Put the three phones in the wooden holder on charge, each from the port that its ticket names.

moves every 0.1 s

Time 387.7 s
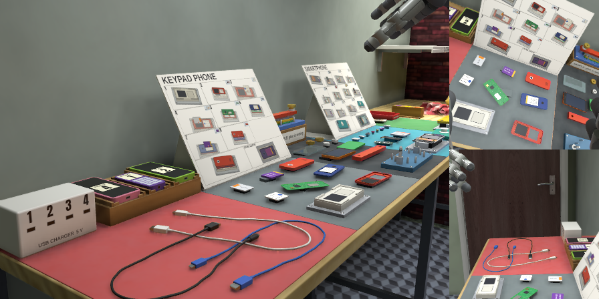C513 R586494501442565549543474586152t500408676i530590678m500590678r470590678e609378402

hold
Ri500503499r500503499
Ri500513494r500513494
Ri500520490r500520490
Ri500527483r500527483
Ri500521485r500521485
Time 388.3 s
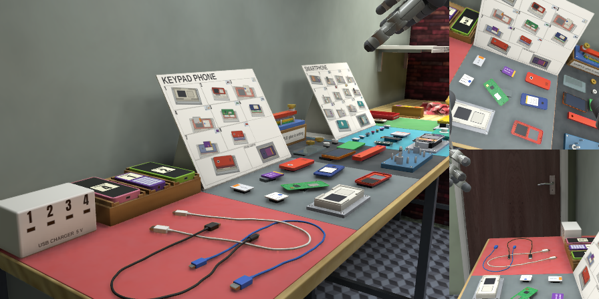C513 R586494502442565549543474586152t500407676i530615665m500590678r470615665e609378402

Ri500514489r500514489
Ri500507494r500507494
hold
Rt500501500m500499500
R498501499t500509500m500491500
R494504497t500512500m500488500
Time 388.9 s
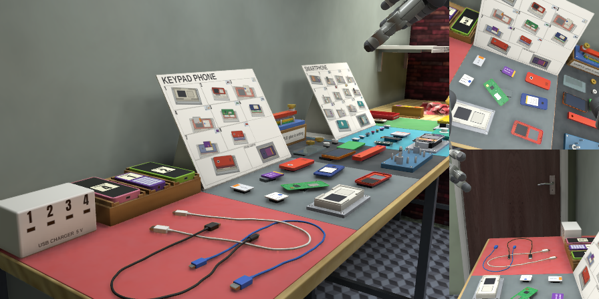C513 R586495501442565549543474586152t500410676i530625657m500587679r470625657e609378402

R489507493501499498500t500511499m500489499
R484510490502498495500t500509499m500490499
R479512488503497491500t500507500m500489500
R475513487504494487500t500507500m500488500
R474514486505492484500t500507500m500488500
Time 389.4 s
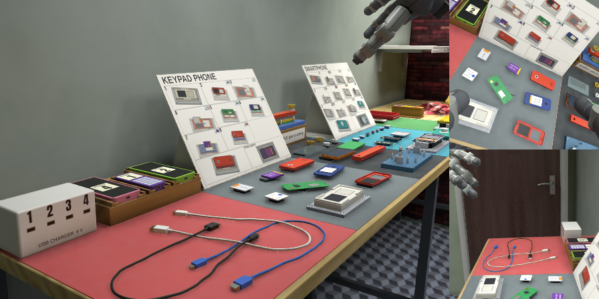C513 R576500496448570548534465587119t500425676i530625657m500568678r470625657e606377398

R475514487506492482500t500507500m500488500
R477513488506491480500t500508500m500488500
R479512488505490479500t500508499m500488500
R480511489504490480500t500509500m500488497
R483510490503491482500t500509499m500488491
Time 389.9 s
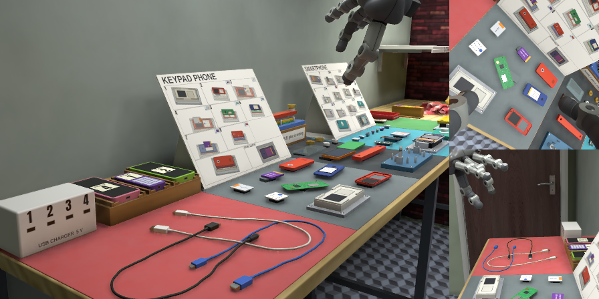C513 R564508490467581548503450586089t500436676i530625657m500549677r470625657e601376394

R487508493503492486500t500510500m500487485
R491505496502494491500t500510500m500488486
R494504497500497494500t500510500m500489491
R496503498500498494500t500511494m500490496
R496503498500498495500t500512489m500494499
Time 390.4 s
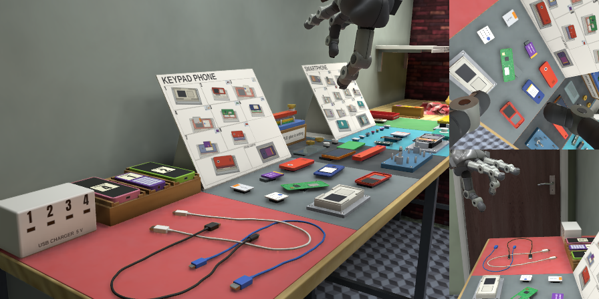C513 R560510487476584548486448584059t500448676i530625657m500531661r470625657e597376394

R496503498500498496500t500512485m500495500
R497503498499498496500t500513487m500495500
R497502498500498495500t500510492
R496501498500498495500t500507497e487501496
R495503497500498494500t500505500e486501497
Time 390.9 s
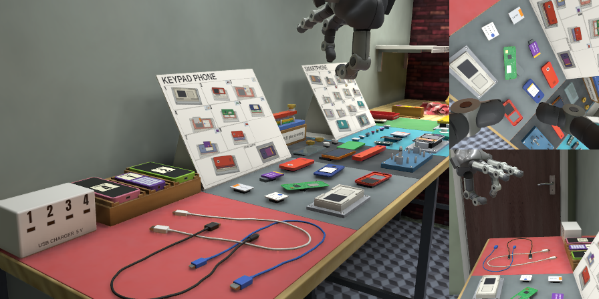C513 R558512486480586548479449583031t500468658i530625657m500523660r470625657e592377393

R495504497500497494500t500505500e484502497
R494504498501496494500t500503500m500499500e481502496
R493504497501496493500t500504499i500497503m500495498r500497503e478503495
R492504496501496491500t500504500i500501500m500501500r500501500e476503494
R491505496500495490500t500503499i500498502m500496498r500498502e473505493
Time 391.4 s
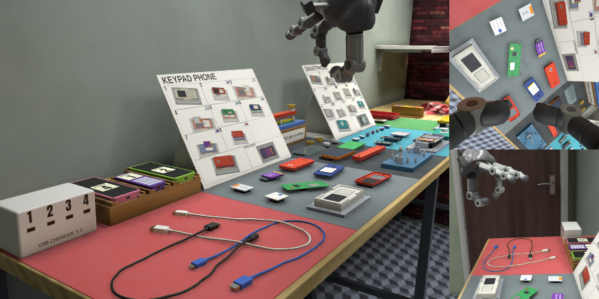C513 R555514484488587547466452581022t500474657i530624658m500520659r470624658e582378391

R490506496500493489500t500502500i500501499m500502501r500501499e467508491
R485509493500491485500m500502501e458512487
R481511490500489482500e451516484
R479513489499489480500e451520483
R478514489498488480500e454522485
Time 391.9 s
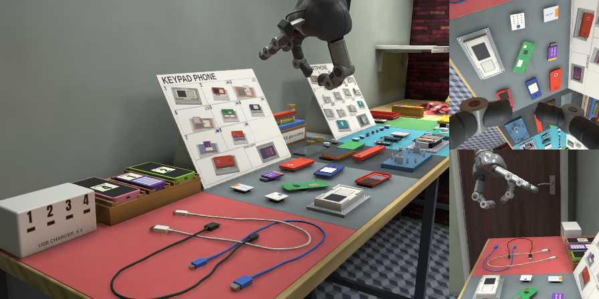C513 R546519480506589546440466573022t500476658i530623659m500522660r470623659e560385384

R476516488497488481500
R474517487497490483500
R473519485497492486500
R472520484497494489500
R472520484498496494500
